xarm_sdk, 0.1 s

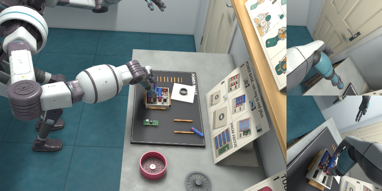R 726 -397 84, 52 -6 -85, 13 99 2, 39, tips 22 17 153, 21 97 155, 8 55 79. L 796 82 250, 55 -70 -46, -59 -72 37, 119, tips 21 14 152, 30 -130 154, 6 -130 154. Base. Camera 521 -1450 1131, 10 69 -72, 99 -10 4
right.set_servo_cartesian([726.1, -397.3, 83.6, 178.9, 31.8, 171.8])
right.set_gripper_position(275)
right.move_thumb(21.8, 17.2, 153.2)
right.move_index(21.0, 97.0, 154.8)
right.move_middle(8.5, 55.2, 79.2)
left.set_servo_cartesian([796.3, 82.3, 249.9, 141.2, -53.8, -6.7])
left.set_gripper_position(850)
left.move_thumb(21.4, 13.5, 151.9)
left.move_index(29.9, -129.6, 153.6)
left.move_middle(5.8, -130.1, 154.5)
base.move(0.0, 0.0, 0.0)

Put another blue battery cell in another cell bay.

right.set_servo_cartesian([725.0, -400.6, 76.0, 179.2, 31.5, 171.7])
right.set_gripper_position(168)
right.move_thumb(22.5, 31.6, 151.9)
right.move_index(22.8, 82.1, 153.2)
right.move_middle(8.5, 55.2, 79.1)
left.set_servo_cartesian([796.5, 83.0, 249.8, 141.2, -53.8, -6.6])
base.move(0.1, 0.0, 0.0)
